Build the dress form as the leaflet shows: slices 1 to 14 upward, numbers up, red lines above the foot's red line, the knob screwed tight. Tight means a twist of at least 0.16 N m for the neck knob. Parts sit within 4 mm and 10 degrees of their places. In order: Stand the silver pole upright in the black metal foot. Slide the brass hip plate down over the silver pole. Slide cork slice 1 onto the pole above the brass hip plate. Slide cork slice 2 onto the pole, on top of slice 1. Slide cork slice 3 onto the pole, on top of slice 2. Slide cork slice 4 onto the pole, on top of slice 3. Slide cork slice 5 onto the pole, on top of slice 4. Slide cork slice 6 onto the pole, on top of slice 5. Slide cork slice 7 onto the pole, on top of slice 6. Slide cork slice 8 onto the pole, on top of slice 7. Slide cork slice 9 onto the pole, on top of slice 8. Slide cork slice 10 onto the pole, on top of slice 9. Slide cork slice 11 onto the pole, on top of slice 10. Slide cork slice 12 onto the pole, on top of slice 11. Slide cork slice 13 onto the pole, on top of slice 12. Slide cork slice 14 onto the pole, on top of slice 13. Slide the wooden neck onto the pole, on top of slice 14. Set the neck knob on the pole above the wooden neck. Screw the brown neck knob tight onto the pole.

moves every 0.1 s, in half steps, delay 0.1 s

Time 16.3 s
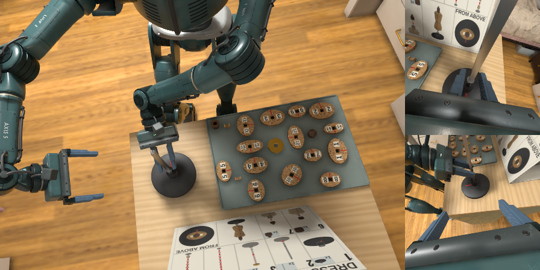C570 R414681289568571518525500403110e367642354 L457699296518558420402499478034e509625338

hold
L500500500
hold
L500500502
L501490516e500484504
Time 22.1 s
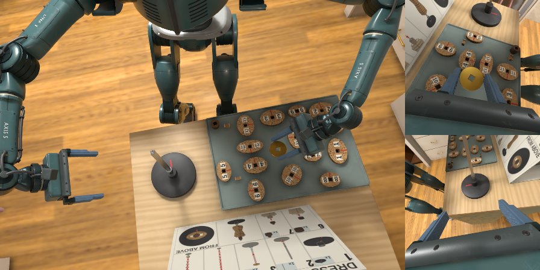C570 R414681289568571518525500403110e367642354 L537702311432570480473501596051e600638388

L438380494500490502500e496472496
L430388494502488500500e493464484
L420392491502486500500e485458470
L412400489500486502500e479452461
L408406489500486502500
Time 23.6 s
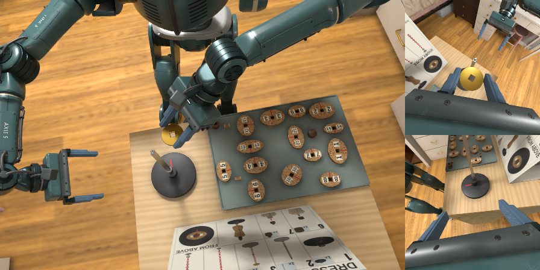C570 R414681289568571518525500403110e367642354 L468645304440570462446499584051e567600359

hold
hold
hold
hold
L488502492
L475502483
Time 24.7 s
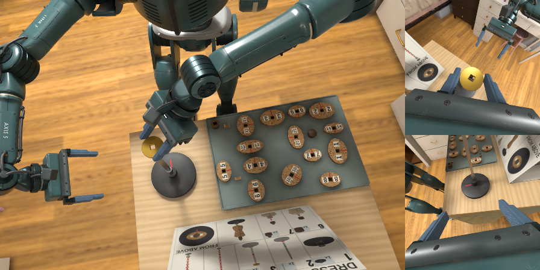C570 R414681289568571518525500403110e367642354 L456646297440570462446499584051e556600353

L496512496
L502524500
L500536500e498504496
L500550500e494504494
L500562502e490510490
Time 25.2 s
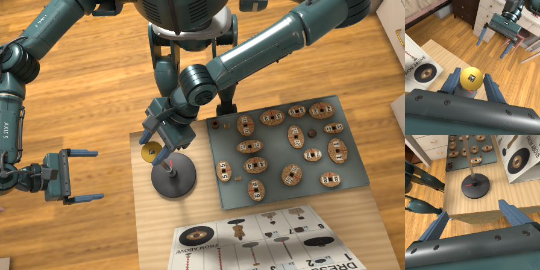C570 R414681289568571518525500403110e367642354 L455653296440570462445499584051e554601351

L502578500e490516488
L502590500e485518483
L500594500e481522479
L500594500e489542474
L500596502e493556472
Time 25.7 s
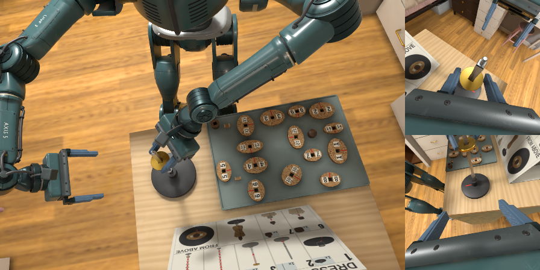C570 R414681289568571518525500403110e367642354 L455676296440570462445499584051e550605347

L500594500
L500582500
L502568500
L502548498498500500500
L502532500
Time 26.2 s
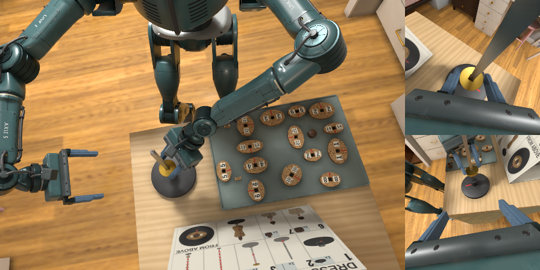C570 R414681289568571518525500403110e367642354 L455698296440570462445498584051e550622340

L500516500
hold
hold
hold
L500500500500500500540
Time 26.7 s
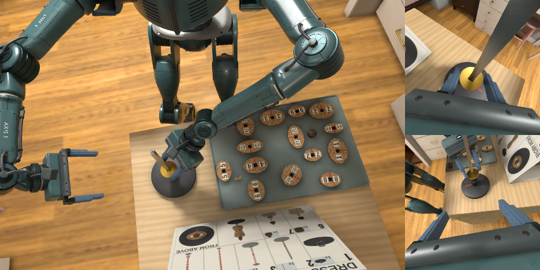C570 R414681289568571518525500403110e367642354 L455701296440570461445499584051e550627340

L500500500500500500540
L500500500500500500536
hold
hold
hold
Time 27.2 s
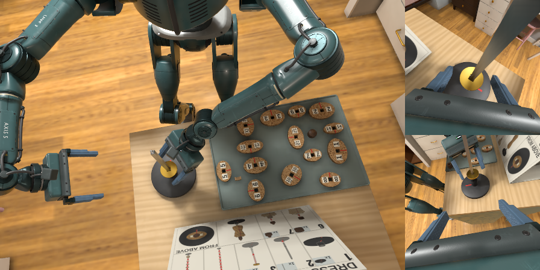C570 R414681289568571518525500403110e367642354 L455701296440570462445499584087e550627340

L502498500
L514488506e508482506
L532478513
L557470520500502500500
L581470525500504500500e579478543
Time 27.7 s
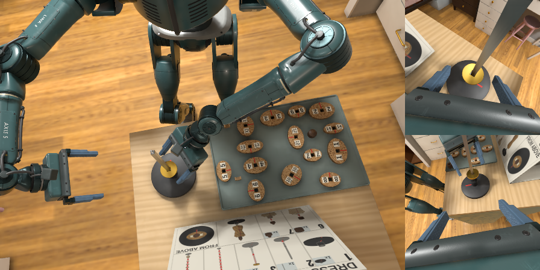C570 R414681289568571518525500403110e367642354 L460698298440570462445499584092e553624341

L601474525500506500500e600496557
L615482524502510500500e614522572
L623488522502514500500e613542584
L625494522500516500500
L625500520500516500500
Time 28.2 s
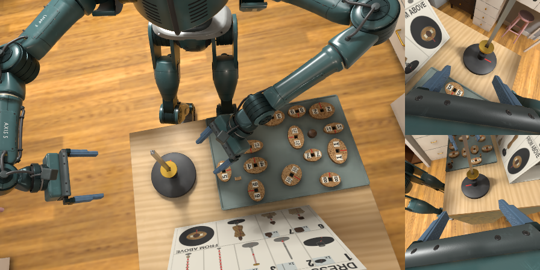C570 R414681289568571518525500403110e367642354 L490692304437570466452499588092e580625358

L625504518500516500500
L626506516500516500500
L626508514500516500500
L626512514500516498500
L626514512500518498500
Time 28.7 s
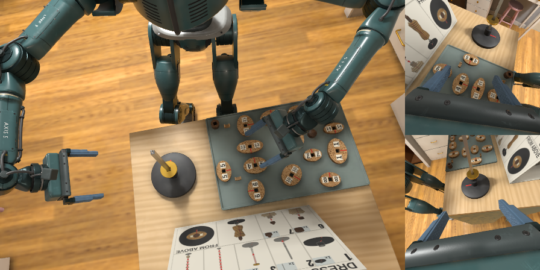C570 R414681289568571518525500403110e367642354 L524693308433569475465500594092e598637382

L624516512500518500500
L624520512500516500500
L624522510500516498500
L624524510500518498500e498500492
L622530510500518500500e495502476
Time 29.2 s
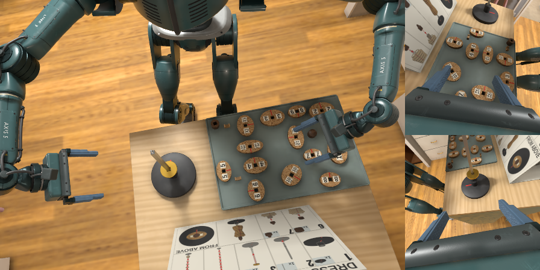C570 R414681289568571518525500403110e367642354 L558698311430570485480501598092e601640391

L618534510500518500500e487508466
L602536507500516498500e483512455
L582536505500514498500
L554536504
L530532501
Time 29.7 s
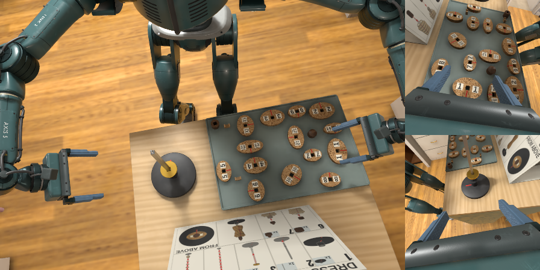C570 R414681289568571518525500403110e367642354 L586707313428570495494501600092e598642382

L514520500
hold
hold
hold
L500522500
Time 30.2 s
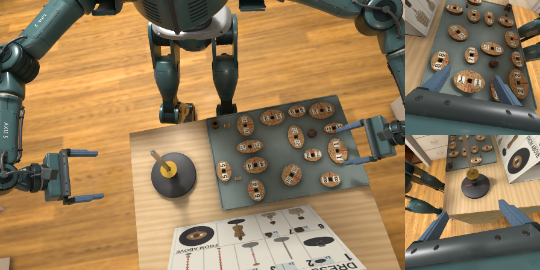C570 R414681289568571518525500403110e367642354 L588710313429570495494501600092e596645378

L500544500
L498552498500502500500
L498544498
L498526500
hold
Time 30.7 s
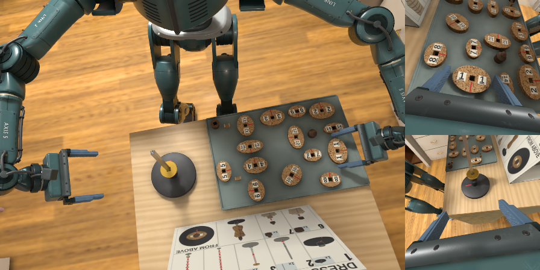C570 R414681289568571518525500403110e367642354 L588721313429570496495501600092e593650374

hold
hold
L500500500500500500485
hold
hold
hold
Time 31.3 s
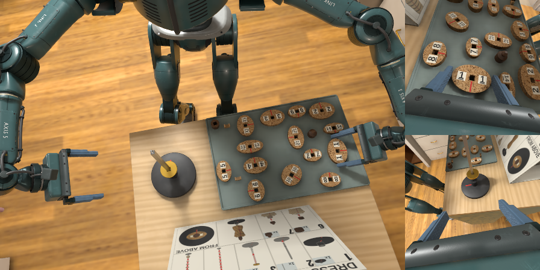C570 R414681289568571518525500403110e367642354 L588721313429570496495501600083e593651374

L500488500
L498470500500500500493
L488444500500500500504
L474422499500498500500
L458412501500492496500
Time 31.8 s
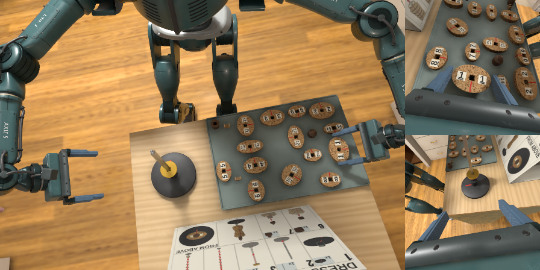C570 R414681289568571518525500403110e367642354 L587715313429570496495501600082e595647377

L444412500502482490500
L434414500503472484500
L424416498505466476500
L414418499509462470500
L406422499513458468500
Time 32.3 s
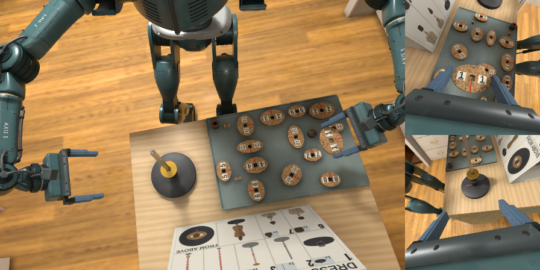C570 R414681289568571518525500403110e367642354 L571691313440579484476501597082e602638396

L404428499515456468500
L402432499517456471500e482460443
L398436499519454473500e472444423
L396438499519452479500
L392442499514452486500
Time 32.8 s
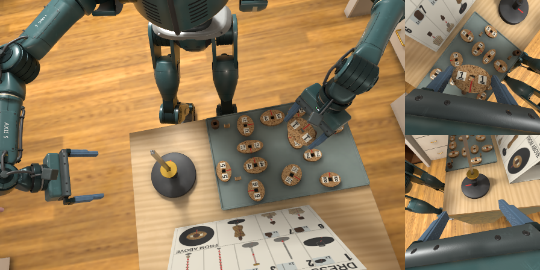C570 R414681289568571518525500403110e367642354 L545671313473594479440500580082e599630387

L390442496508450492500
L386446496502450498500
L382448496496450504500e432436440
L382452496488450508500e430434452
L380454496478450509500
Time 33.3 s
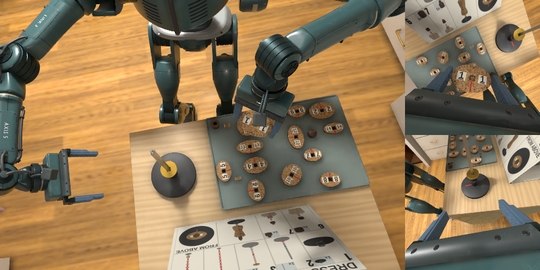C570 R414681289568571518525500403110e367642354 L514656313488597477411500546082e583613366

L380460494468450509500
L378464494462452509500
L378468492458454507500
L378476492458456503500e347434479
L384486492462462499500
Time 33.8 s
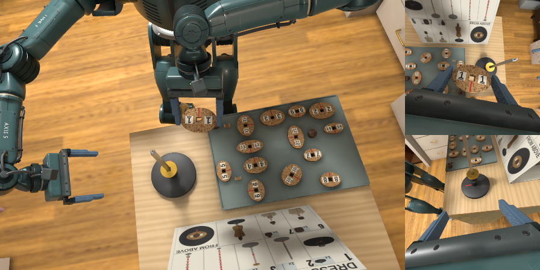C570 R414681289568571518525500403110e367642354 L482646311499585447400500502082e556595355

L396496493472472497500
L414504493482482497500
L438510494492492500500
L460510497
L482506497
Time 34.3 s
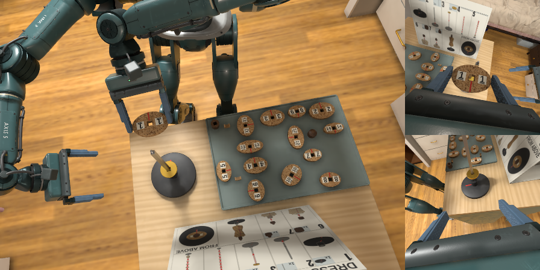C570 R414681289568571518525500403110e367642354 L456645310515571431402500479082e521589353

hold
hold
hold
hold
L505500484
L509500466
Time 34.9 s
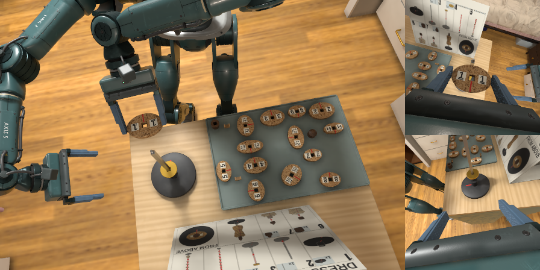C570 R414681289568571518525500403110e367642354 L454646309514571431402499479082e519590353

L512502452
L512504446
L512502452
L507502466
L503506484
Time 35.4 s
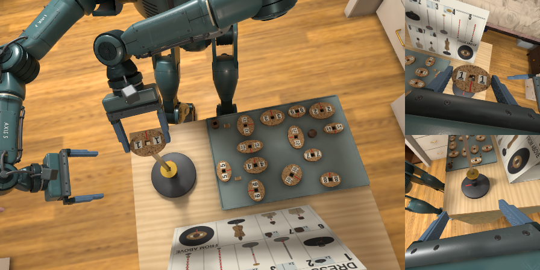C570 R414681289568571518525500403110e367642354 L457647298514572432402499479082e521593350

L502514496
L500528500
L500542500e492510494
L500562500
L500578500
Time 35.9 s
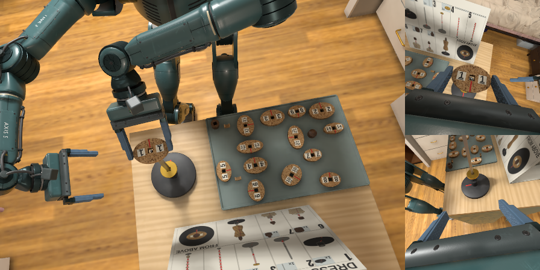C570 R414681289568571518525500403110e367642354 L457653295514571431402499479082e520596349

L500596500
L500606500
L500610500
L500608502e475550481
L500600502
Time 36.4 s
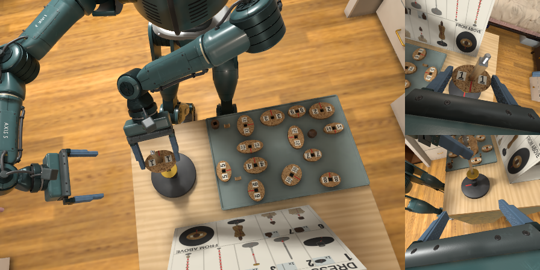C570 R414681289568571518525500403110e367642354 L457678295515571432402499478082e516607343

L500586500
L502566500
L500542500
L500520500
hold
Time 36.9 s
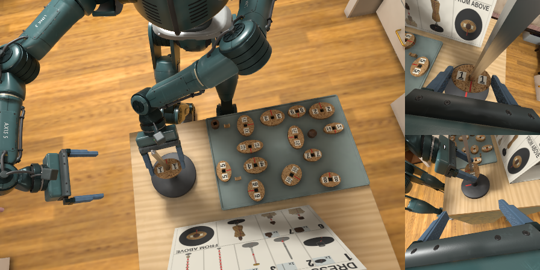C570 R414681289568571518525500403110e367642354 L457699295515572432402499478082e511619339

hold
hold
L500500500500500500510
L500500500500500500509
hold
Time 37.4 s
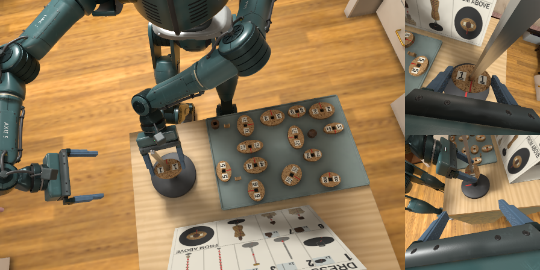C570 R414681289568571518525500403110e367642354 L457700295514572432402499478084e511619339

hold
L502498502
L506486510
L513470516500502500500
L540464513504510500500
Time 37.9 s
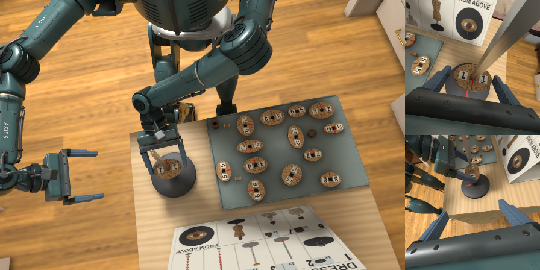C570 R414681289568571518525500403110e367642354 L458698297514572432402499479091e512618339

L570468504512522500500e598452507
L596478499526534501500e642456517
L610488500538542501500e665470529
L626498506542542495500e661488541
L632504506542540493500
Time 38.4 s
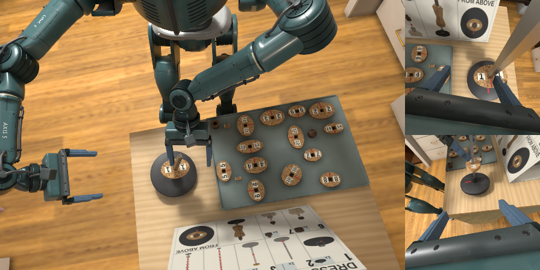C570 R413681289568571518525500403110e367642354 L479691298495584446400499507091e540608343

L618506516540544491500e627532546
L617506524534548489500e612540550
L623512532526548489500
L621514538518548491500
L617514544508546494500e592554575
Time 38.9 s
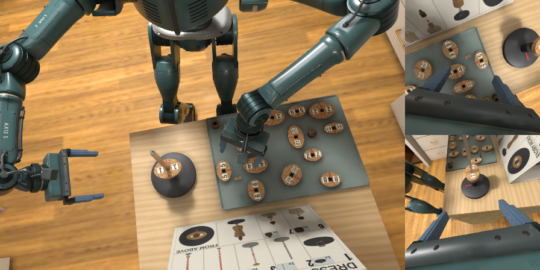C570 R414681289568571518525500403110e367642354 L512693304486596478412498547091e574615357

L613514548502544498500
L610516552496544504500
L604518555490542510500e576568627
L602520559485540516500
L600520563485538520500
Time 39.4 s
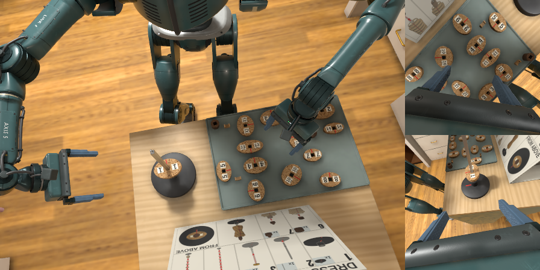C570 R414681289568571518525500403110e367642354 L542697317475595481438499578091e598630384

L596520567485538526500
L594522571483538529500
L590524573485536532500
L584526575487534532500e492536572
L574526568491532530500e493528544
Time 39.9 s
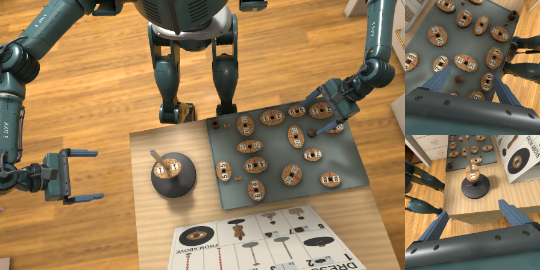C570 R414681289568571518525500403110e367642354 L568702336445581481467500594091e604645418

L562526560493526524500e495516520
L543526543496516514500e496510514
L525524529e498502508
L512518514e500496504
Le502494496
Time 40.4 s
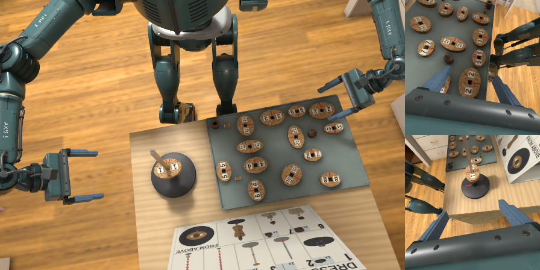C570 R414681289568571518525500403110e367642354 L580709349431571486482501598091e602650426

hold
hold
L500512500500500500478
L500528500e505484484
L500534500e507476476
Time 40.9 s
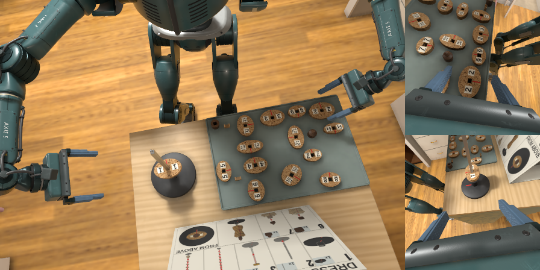C570 R414681289568571518525500403110e367642354 L581712349431571486482501598082e602649426

L500534500e505484478
L500532500e505488476
L500528500e505486476
L500518502
hold
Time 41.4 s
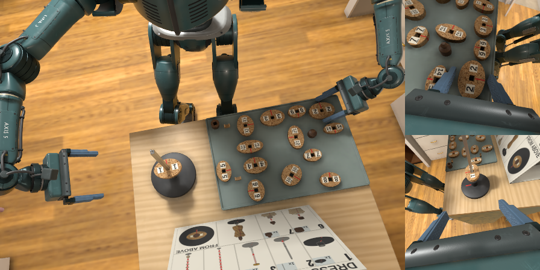C570 R414681289568571518525500403110e367642354 L581720349431572487482501598069e604644420

hold
hold
L500500500500502500483
hold
hold
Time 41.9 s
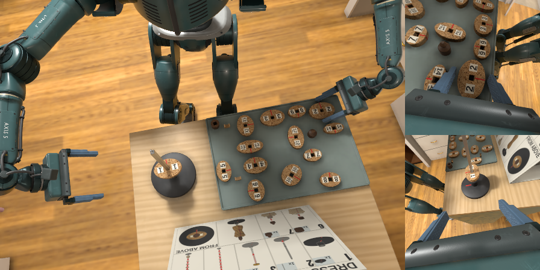C570 R414681289568571518525500403110e367642354 L581720349431572487483501598064e604644419

hold
L500498500
L498480498
L494458496500500500493
L482436493500500500504
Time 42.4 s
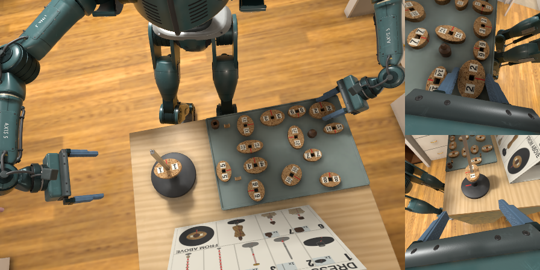C570 R414681289568571518525500403110e367642354 L580717348431572487483501598058e604644420

L470420489
L453408480
L437402472e498506508
L423406468500498502500
L417412465
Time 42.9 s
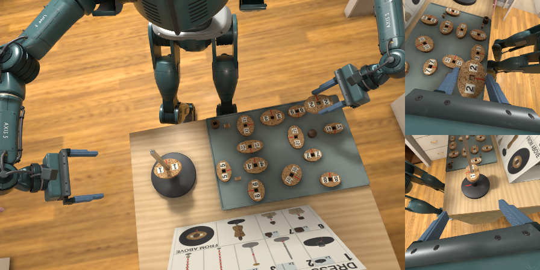C570 R414681289568571518525500403110e367642354 L568694344432572487483501598058e603644425

L411420463502498500500
L407422459
L403428459
L401432459498498502500
L399436459
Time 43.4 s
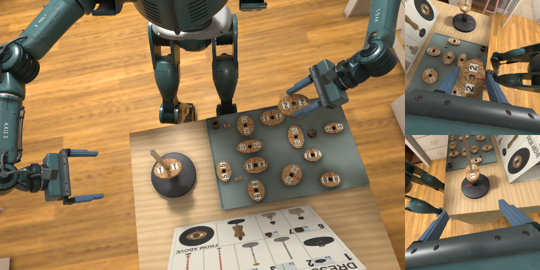C570 R414681289568571518525500403110e367642354 L543673334432572487482500598058e604641413

L399440457500498502500
L397442455
L395446455500498500500
L395450455e465454405
L393452455
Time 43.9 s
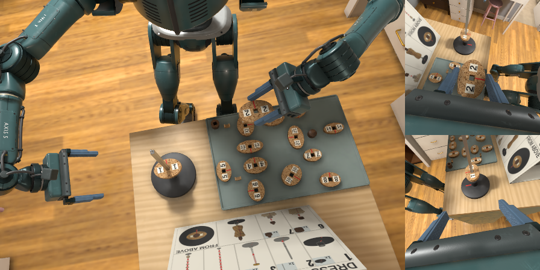C570 R414681289568571518525500403110e367642354 L515657322432572487481500598058e600633389

L391456452498496502500
L389460452
L389466452
L389470452500498500500e418458421
L388478450e410460427
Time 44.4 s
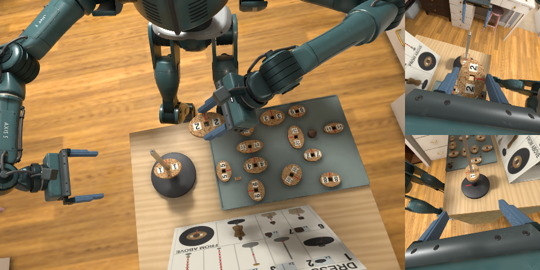C570 R414681289568571518525500403110e367642354 L485646310431571486479500598058e584621364

L389484452e408470435
L403496457e416482447
L419504461
L443510470
L463512481
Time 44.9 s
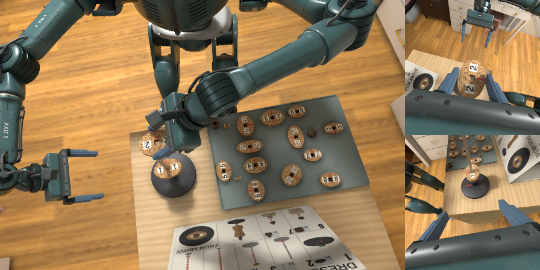C570 R414681289568571518525500403110e367642354 L458644299431571486479499598058e560614348

L482508491
hold
hold
hold
hold
L502506498
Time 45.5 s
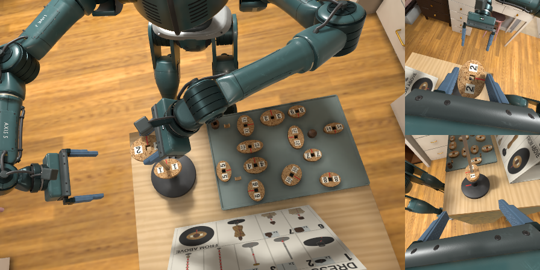C570 R414681289568571518525500403110e367642354 L455645297431571485479500598058e555614345

L502514498
L502526498
L500540500
L500558500
L500574500
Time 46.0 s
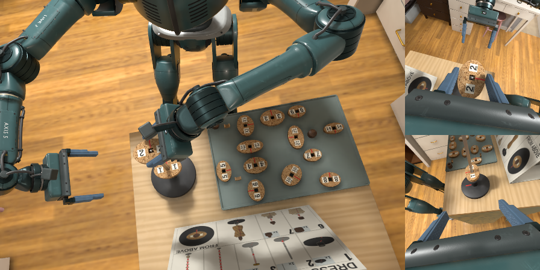C570 R414681289568571518525500403110e367642354 L455652297431571485479500598058e556617344

L500590500
L500602500
L500606500e500540492
L502604500
L500594500
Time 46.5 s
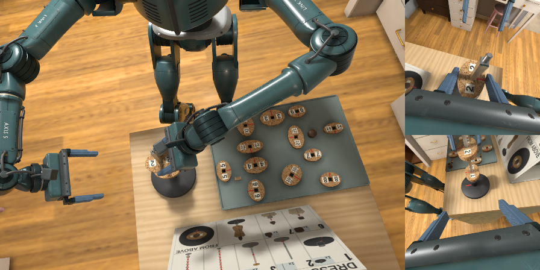C570 R414681289568571518525500403110e367642354 L455678296431571485478499598058e557627342

L500582500
L500560500
L500538500
L502518500
L502506500
